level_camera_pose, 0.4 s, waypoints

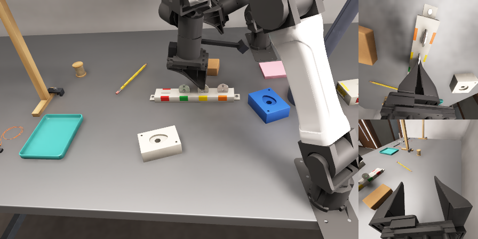R 7 388 972, -91 25 -33, -37 -14 92, 75. L 19 469 667, -14 99 2, -10 1 -99, 1. Camera 513, -6 66 75, 100 9 0
R502597493409525467463486592075 L505617417486599502490501401001

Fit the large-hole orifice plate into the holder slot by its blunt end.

L504617417486599502490501401024
